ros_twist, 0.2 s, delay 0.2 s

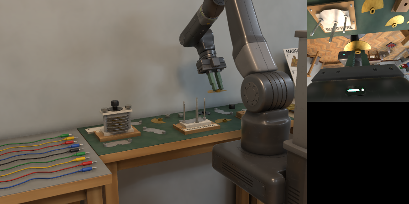R 440 -71 169, -52 -1 -86, 0 -100 1, 18. Base. Camera -826 749 494, 89 -38 -25, -40 -92 -3

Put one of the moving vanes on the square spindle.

twist: {linear: {x: 0.044, y: 0.141, z: -0.018}, angular: {x: 0.00, y: 0.00, z: 0.00}}
gripper: {position: 0.000}
cmd_vel: {linear: {x: 0.000, y: 0.000}, angular: {z: 0.00}}
